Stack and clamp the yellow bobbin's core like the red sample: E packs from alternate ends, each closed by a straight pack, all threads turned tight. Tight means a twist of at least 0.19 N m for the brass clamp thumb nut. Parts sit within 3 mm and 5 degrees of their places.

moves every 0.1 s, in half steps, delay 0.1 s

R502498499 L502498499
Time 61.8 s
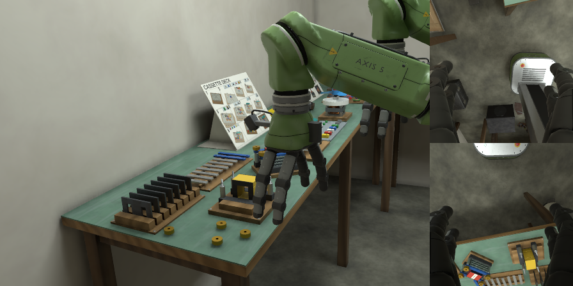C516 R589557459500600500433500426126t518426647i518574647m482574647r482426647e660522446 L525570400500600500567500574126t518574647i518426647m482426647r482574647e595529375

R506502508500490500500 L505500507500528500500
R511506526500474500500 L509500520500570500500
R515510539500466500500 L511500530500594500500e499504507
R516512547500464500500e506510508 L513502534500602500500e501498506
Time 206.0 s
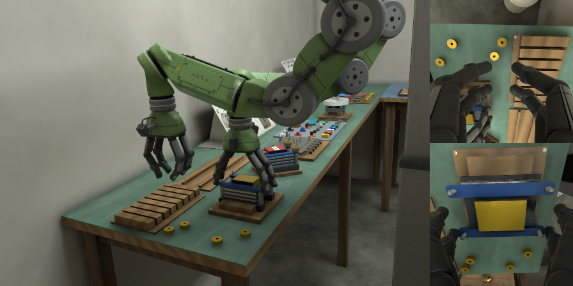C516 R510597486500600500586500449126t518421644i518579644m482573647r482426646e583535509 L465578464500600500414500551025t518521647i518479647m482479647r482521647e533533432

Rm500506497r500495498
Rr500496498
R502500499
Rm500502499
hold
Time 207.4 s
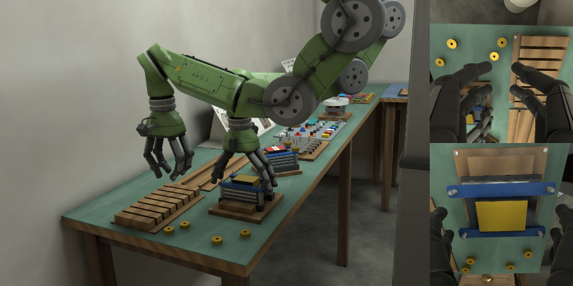C516 R509597486500600500586500449126t518420643i518580643m482580643r482420643e583535509 L465578464500600500414500551025t518521647i518479647m482479647r482521647e533533432

R502482499
R503468498
R504458500
R503454501
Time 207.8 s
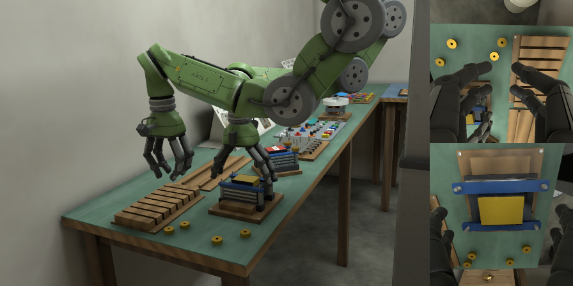C516 R509592486500600500586500449126t518420643i518580643m482580643r482420643e583534509 L465578464500600500414500551025t518521647i518479647m482479647r482521647e533533432

R500458504
R505472525
R510484552
R515492580
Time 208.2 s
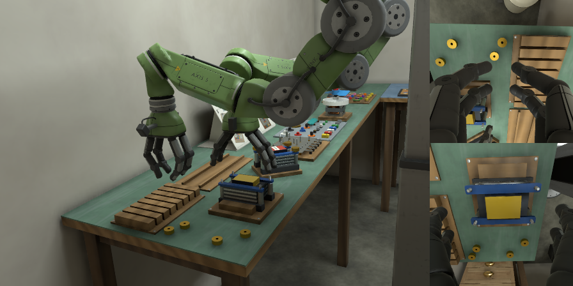C516 R510585490500600500586500450126t518420643i518580643m482580643r482420643e583532510 L465578464501600500414500551025t518521647i518479647m482479647r482521647e533533432

R517492595
R519490601
R520490603
R518490604
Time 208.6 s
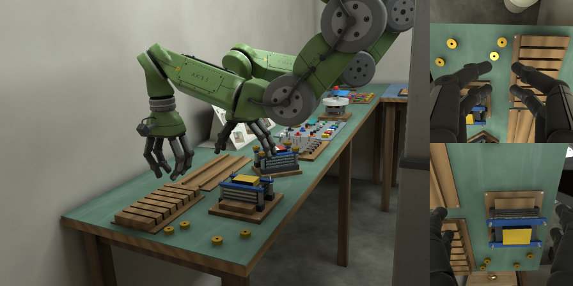C516 R513583510500600499586499449126t518420643i518580643m482580643r482420643e589531513 L465578464500600500414500551025t518521647i518479647m482479647r482521647e533533432

R517490602
R517490602
R518492604
R520492603
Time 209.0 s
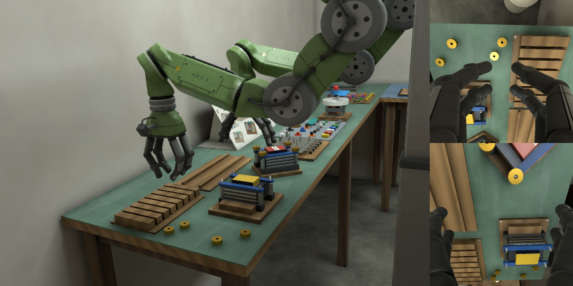C516 R517581533500600499586499449126t518420643i518580643m482580643r482420643e591529513 L465578464500600500414500551025t518521647i518479647m482479647r482521647e533533432

R518490599
R514490585
R511494566
R507496535
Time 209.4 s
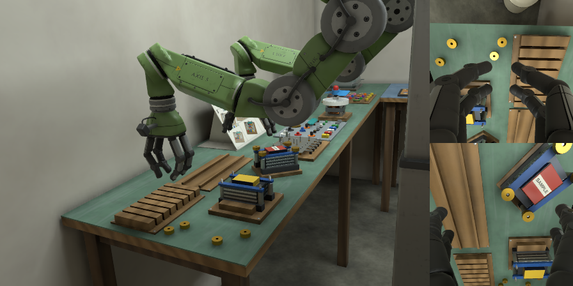C516 R520579553500600499586499449126t518420643i518580643m482580643r482420643e587527516 L465578464500600500414500551025t518521647i518479647m482479647r482521647e533533432

hold
hold
hold
B499501500
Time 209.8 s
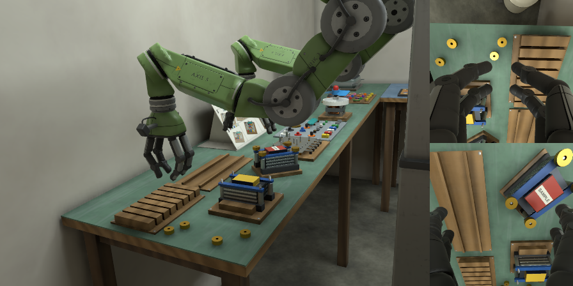C516 R520579556500600500586500450126t518420643i518580643m482580643r482420643e586527517 L465578464500600500414500551025t518521647i518479647m482479647r482521647e533533432

B494507500
B487518500
B481525500
B482524500
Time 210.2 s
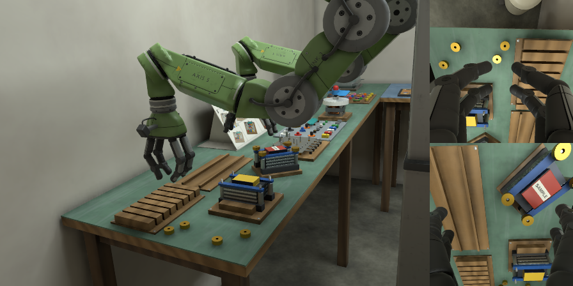C516 R521580551500600499586499449126t518420643i518580643m482580643r482420643e587527512 L466578460500600499414501551025t518521647i518479647m482479647r482521647e533533428

B489514500
hold
hold
hold
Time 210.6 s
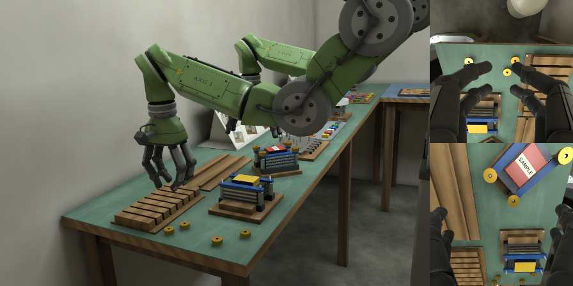C516 R522578540500600501586501450126t518420643i518580643m482580643r482420643e587527504 L467578449500600501414500551025t518521647i518479647m482479647r482521647e534533419

hold
hold
hold
hold
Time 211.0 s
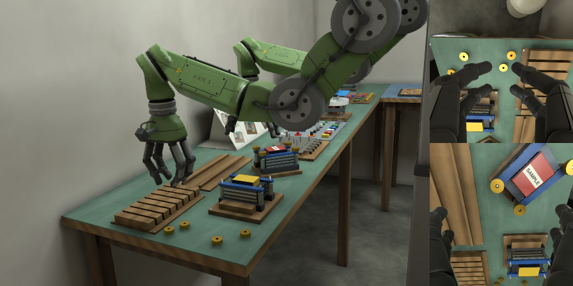C516 R522579545500600500586499449126t518420643i518580643m482580643r482420643e587527505 L466578453500600500414501551025t518521647i518479647m482479647r482521647e534533420

hold
hold
L523514503500452500500
L548528499500402500500
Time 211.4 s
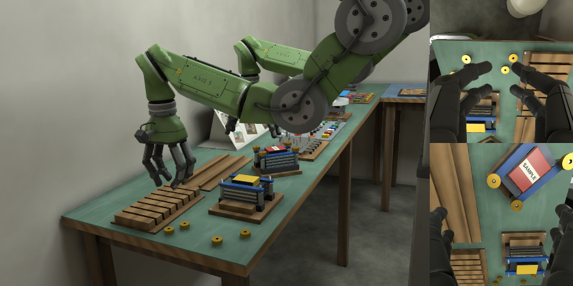C516 R522579543500600500586500449126t518420643i518580643m482580643r482420643e587527504 L467578451500600500411500547025t518521647i518479647m482479647r482521647e534533420

L570540493498386501500
L584548489498384501500
L591554488500384500500
L589554489502386499500
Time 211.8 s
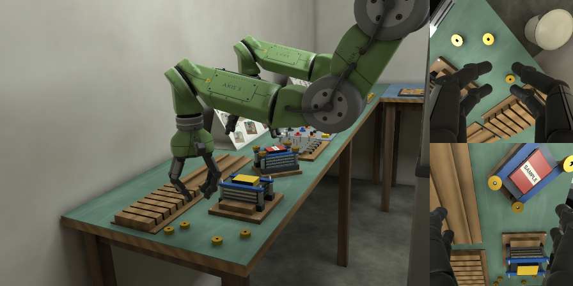C516 R522579543500600500586500449126t518420643i518580643m482580643r482420643e588527504 L483588450500600499407500463025t518521647i518479647m482479647r482521647e547533413

L585554491502386499500
R500500500 L582554493500384500500
L572546492500384500500
L556534492500392500500
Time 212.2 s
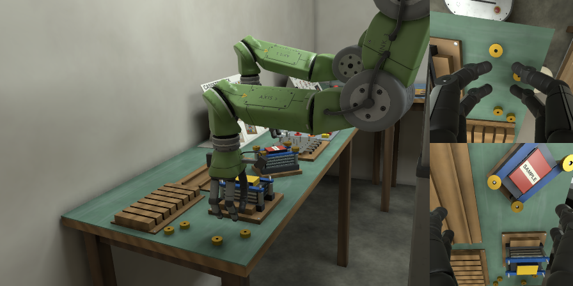C516 R522579543500600500586500449126t518420643i518580643m482580643r482420643e587527504 L501600448500600500469500405025t518521647i518479647m482479647r482521647e561530403

L532518495502434499500
L511506498502476499500
hold
hold
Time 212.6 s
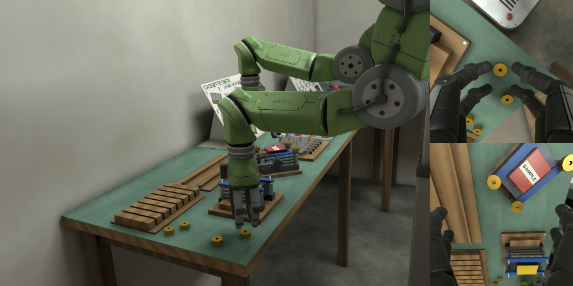C516 R522579543500600500586500449126t518420643i518580643m482580643r482420643e587527504 L507604448500600500510500401025t518521647i518479647m482479647r482521647e564528398

hold
hold
L501514502t500498500i500501500m500502500r500498500
L500528504t500494498i500509497m500509497r500491497
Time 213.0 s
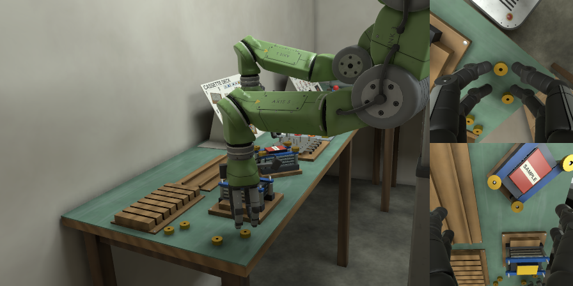C516 R522579543500600500586500449126t518420643i518580643m482580643r482420643e587527504 L507604448500600500510500400025t518521647i518479647m482479647r482521647e564528398

L499532503t500498500i500503500m500502500r500498500
L500528500t500497499i500506498m500505498r500495498
L502522499t500489496i500515494m500515494r500486494
L500514500t500497501i500502501m500503501r500498501
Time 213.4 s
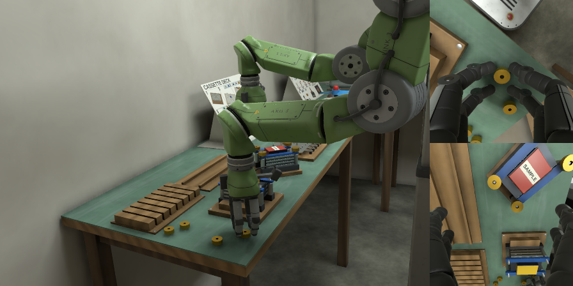C516 R522579543500600500586500449126t518420643i518580643m482580643r482420643e587527504 L507611448501600500510500400015t518517646i518485645m482485645r482515645e563530399

L502506499t500499502i500500503r500501503
L502502499t500501503i500497504m500497504r500503504
Lt500497500i500502501m500502501r500498501
Lt500495500i500505500m500504500r500495500
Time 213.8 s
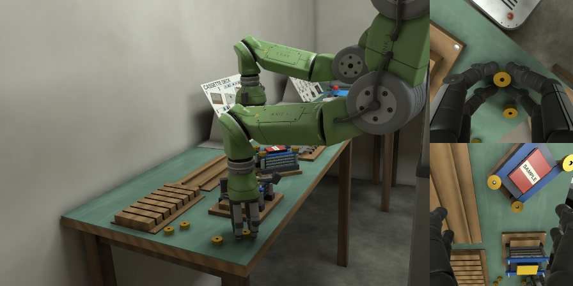C516 R522579543500600500586500449126t518420643i518580643m482580643r482420643e587527504 L506612448500600500510500400008t518512647i518489647m482488647r482513647e563531399

Lt500495500i500505500m500505500r500495500
Lt500496500i500505500m500505500r500496500
Lt500495500i500504500m500505500r500495500
Lt500494497i500510495m500509496r500491496
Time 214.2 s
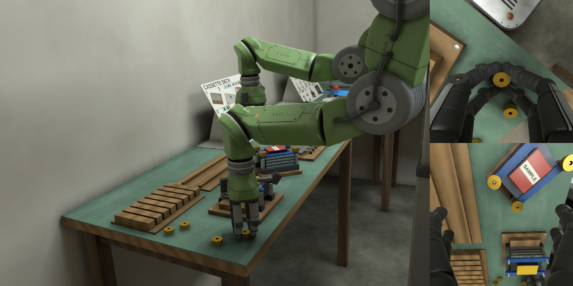C516 R522579543500600500586500449126t518420643i518580643m482580643r482420643e587527504 L506612449500600500510500400000t518507647i518493647m482493647r482508647e563531399

Lt500484492i500523487m500521488r500478488
Lt500477486i500534478m500532479r500468479
Li500532479
Lm500530481
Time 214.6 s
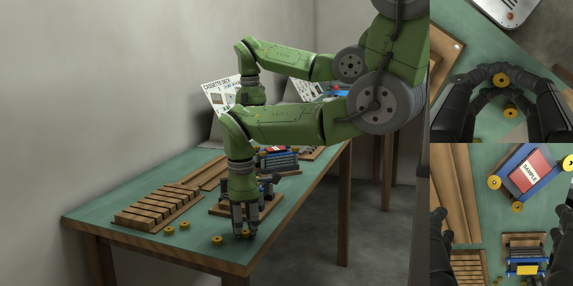C516 R522579543500600500586500449126t518420643i518580643m482580643r482420643e587527504 L506612449500600500510500400000t519505646i518495646m482496646r482505646e563531399

Lr500470481
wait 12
L502498499
L502486499
L501472502e502498496
L498454508e499498498
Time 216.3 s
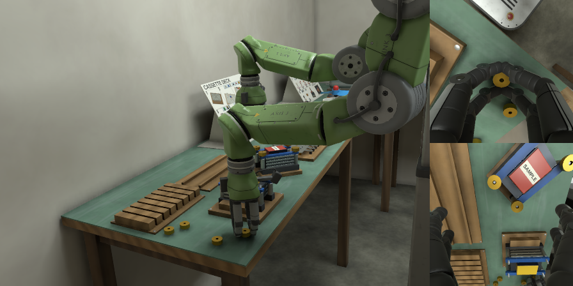C516 R522579543500600500586500449126t518420643i518580643m482580643r482420643e587527504 L506611449500600500510500400000t519505646i518495646m482496646r482505646e563530399

L494438517500492500500
L492436533500452500500
L491444543500408500500
L488446549500388500500
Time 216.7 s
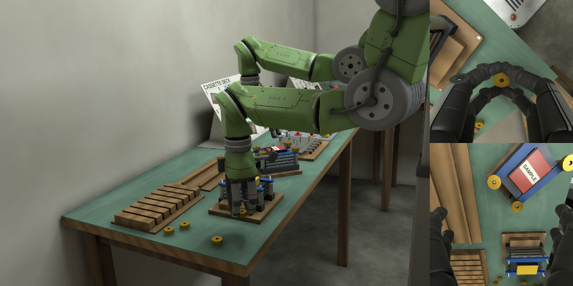C516 R522579543500600500586500449126t518420643i518580643m482580643r482420643e587527504 L505599453500600501525501403000t519505646i518495646m482496646r482505646e561529399

L484448551499386498500
L483460557500384500500
L483472564500384500500
L483484569502384499500
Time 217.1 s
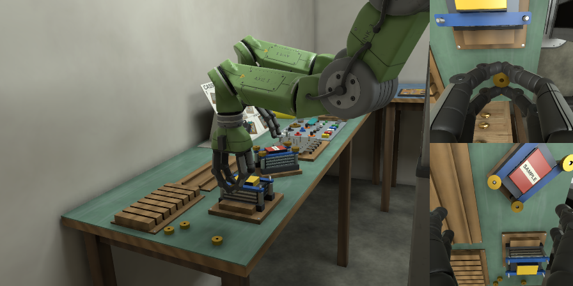C516 R522579543500600500586500449126t518420643i518580643m482580643r482420643e587527504 L502589464500600500589500455000t519505646i518495646m482496646r482505646e552525406

L482492571501384502500
L482498571501384502500e460492554
L482500567501384502500e464496552
L486504555501384502500
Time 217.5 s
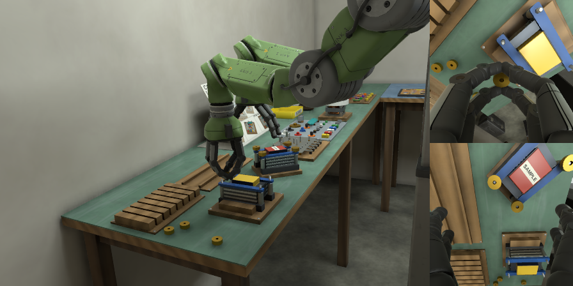C516 R522579543500600500586500449126t518420643i518580643m482580643r482420643e587527504 L498587480500600499592500540000t519505646i518495646m482496646r482505646e543522418

L491510540503392501500
L495508519503432501500
hold
hold
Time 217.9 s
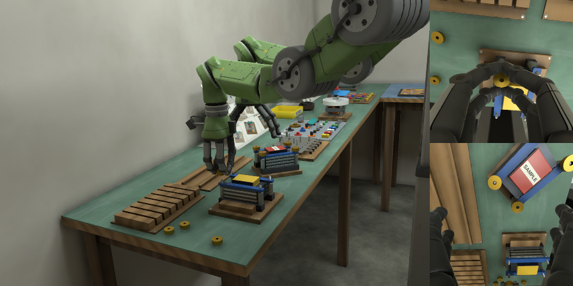C516 R522579543500600500586500449126t518420643i518580643m482580643r482420643e588527504 L495589489500600499542500591000t519505646i518495646m482496646r482505646e538521425

hold
L501506497500500500500
L501514497
L501516497
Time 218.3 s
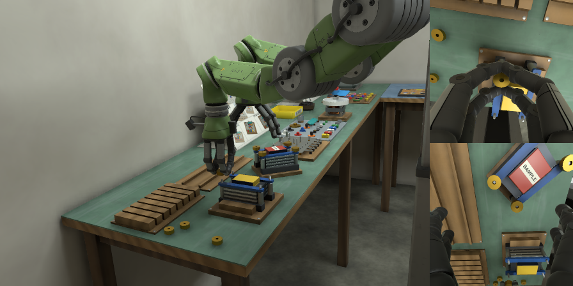C516 R522579543500600500586500449126t518420643i518580643m482580643r482420643e588527504 L495589489500600500541500591000t519505646i518495646m482496646r482505646e538521425

L501514497
L502512499
L502510499
L502506499t500484492i500524487m500522488r500477488
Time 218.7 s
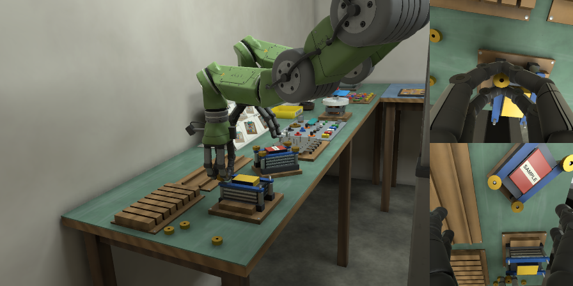C516 R522579543500600500586500449126t518420643i518580643m482580643r482420643e588527504 L495593489500600500541500591000t519505646i518495646m482496646r482505646e538522425

L501504497500508500500
L502502499500548500500i500523487m500521488r500478488
L502500499500592500500
L500498500502614499500t500484491i500525485m500523486r500476486
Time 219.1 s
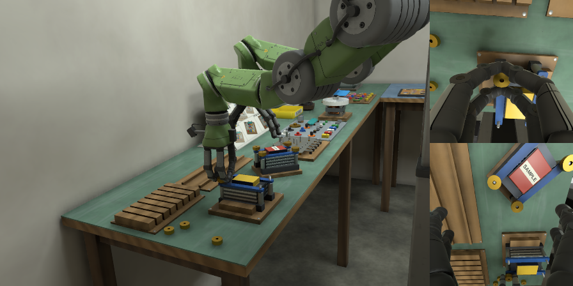C516 R522579543500600500586500449126t518420643i518580643m482580643r482420643e588527504 L495594489500600500554500584000t519504646i518497646m482497645r482504646e538523425

L500500500502618499500t500482489i500528482m500525484r500473483
L502500499500618500500t500479488i500531480m500528482r500470481
L502498499501618502500
L502500499500618500500
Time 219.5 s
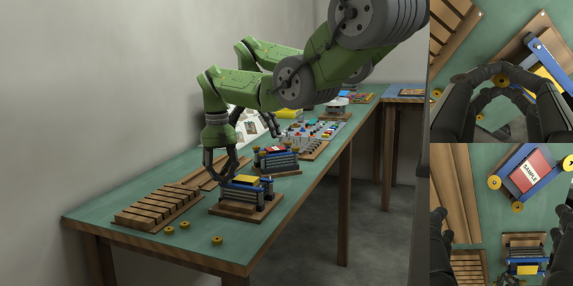C516 R522579543500600500586500449126t518420643i518580643m482580643r482420643e587527504 L495594489500600500599500512000t519504646i518496646m482497645r482505646e538525425

L502500499500616500500
L502500499500616500500m500529481r500469480
L502500499500618500500
L502500499500618500500i500532479
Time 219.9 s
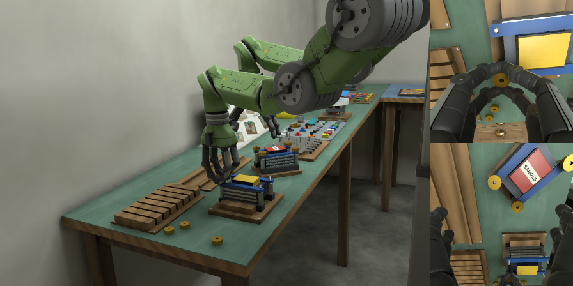C516 R522579543500600500586500449126t518420643i518580643m482580643r482420643e587527504 L495594489500600500572500431000t519505646i518495647m482496646r482506647e538527425

L502500499500618500500
L502500499500618500500
L502500499500618500500
L502500499500616500500
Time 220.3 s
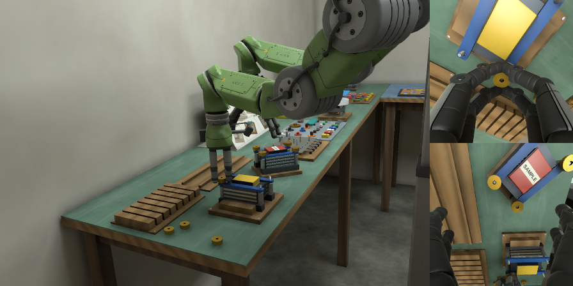C516 R522579543500600500586500449126t518420643i518580643m482580643r482420643e588527504 L495594489500600500491500400000t519505646i518495647m482496646r482506647e538529425

L501500497500616500500
L501500497500618500500
L502500499498618501500
L501498497498618501500
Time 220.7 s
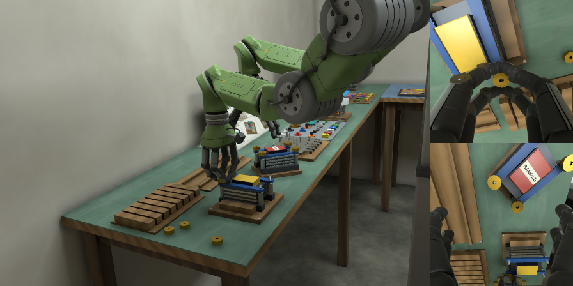C516 R522579543500600500586500449126t518420643i518580643m482580643r482420643e588527504 L495594489500600501417501444000t519505646i518495647m482496646r482506647e538532425

L501500497500616500500
L501500497500616500500
L501498497500618500500
L501500497500618500500
